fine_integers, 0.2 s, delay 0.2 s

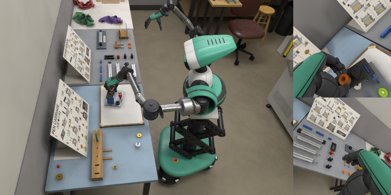R 404 -459 328, -1 1 -100, 100 0 -1, 96, tips 15 -12 123, 21 106 124, 4 106 125, -13 107 122, -28 104 102. L 634 23 102, 3 0 -100, -100 -4 -3, 20, tips 15 -30 124, 24 -65 125, 6 -65 125, -10 -42 56, -22 -41 51. Base. Camera 331 1164 1286, 3 -68 -73, -99 -12 6
40413,-45894,32826,-22147,-22163,-18,9600,1495,-1204,12306,2111,10566,12424,395,10634,12532,-1255,10669,12162,-2815,10437,10222,63391,2332,10165,-22475,21650,-419,1972,1459,-3019,12401,2368,-6462,12497,608,-6520,12469,-1013,-4244,5583,-2211,-4150,5053,0,0,0

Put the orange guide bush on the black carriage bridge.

40387,-45891,32855,-22149,-22167,-25,9600,1492,-1200,12307,2112,10562,12425,393,10631,12533,-1256,10666,12164,-2815,10434,10224,63381,2376,9466,-22469,21656,-419,516,1544,-4553,11967,2286,-5681,12249,595,-5707,12181,-1061,-4192,5646,-2178,-4151,5040,-1,2,1
